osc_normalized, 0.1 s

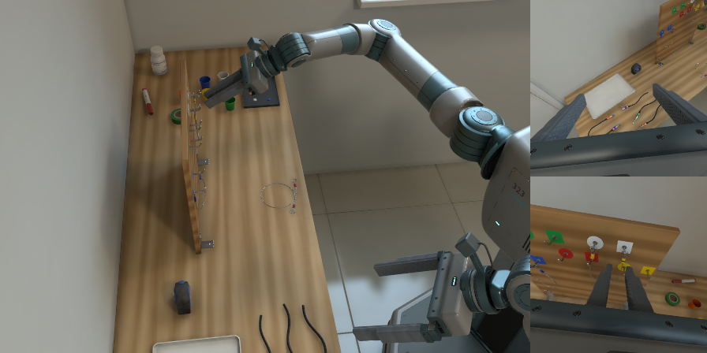R 553 -730 310, 77 -35 -53, -41 -91 0, 26. L 626 29 447, 52 -61 -60, -80 -60 -8, 128. Base. Camera 1034 350 1289, -35 -58 -74, -86 52 0

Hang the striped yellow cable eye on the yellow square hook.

[0.000, 0.000, 0.000, 0.000, 0.000, 0.000, 0.60, 0.000, 0.000, 0.000, 0.000, 0.000, 0.000, -1.00, 0.000, 0.000, 0.000]
